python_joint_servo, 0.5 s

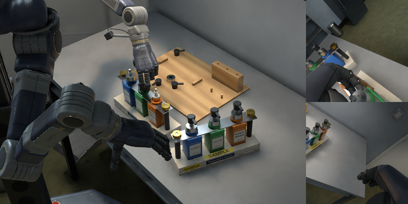R joints 106 57 -40 99 81 -108 -35, 271 -521 384, 0 0 -100, 98 20 0, 96, tips 15 -12 123, 21 106 124, 4 106 125, -13 107 122, -28 104 102. L joints 50 64 -110 102 82 -47 -38, 366 52 156, 0 1 -100, -5 100 1, 28, tips 16 -26 124, 24 -69 125, 7 -68 125, -10 -40 59, -21 -39 54. Torso joints 704. Base. Camera 212 -1287 1160, 10 77 -63, 98 -19 -7
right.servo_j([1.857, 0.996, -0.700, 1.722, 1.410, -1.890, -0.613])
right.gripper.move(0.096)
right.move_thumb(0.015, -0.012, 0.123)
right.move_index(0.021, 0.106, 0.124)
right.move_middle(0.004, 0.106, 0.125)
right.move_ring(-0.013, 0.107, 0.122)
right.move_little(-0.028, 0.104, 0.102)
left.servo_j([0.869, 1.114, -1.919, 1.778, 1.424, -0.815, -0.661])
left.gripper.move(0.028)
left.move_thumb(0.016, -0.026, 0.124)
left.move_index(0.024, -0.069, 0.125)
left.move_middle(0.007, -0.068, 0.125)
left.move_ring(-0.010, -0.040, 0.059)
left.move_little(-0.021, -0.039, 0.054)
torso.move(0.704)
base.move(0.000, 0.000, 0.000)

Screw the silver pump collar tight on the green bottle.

right.servo_j([1.858, 0.996, -0.699, 1.722, 1.412, -1.892, -0.613])
left.servo_j([0.495, 1.168, -1.757, 1.382, 1.863, -1.361, -1.694])
left.gripper.move(0.013)
left.move_thumb(0.016, -0.042, 0.119)
left.move_index(0.023, -0.058, 0.122)
left.move_middle(0.006, -0.060, 0.122)
left.move_ring(-0.010, -0.042, 0.056)
left.move_little(-0.021, -0.041, 0.051)
